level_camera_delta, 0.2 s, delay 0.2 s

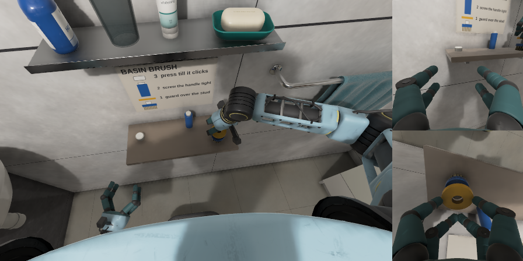R 80 529 337, -14 94 32, -92 0 -39, 51, tips 19 -34 131, 19 33 131, -19 5 130, -19 -5 130. L -256 626 130, 12 0 99, 99 0 -12, 70, tips 19 43 131, 19 -43 132, -19 -43 132, -19 43 132. Base. Camera 1504, 0 86 51, 100 0 0

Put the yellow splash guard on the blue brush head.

R500510500500500500485t500510498i500482496m500485492r500515492 L500500500500500500501t500500500i500500500m500500500r500500500 B500500500
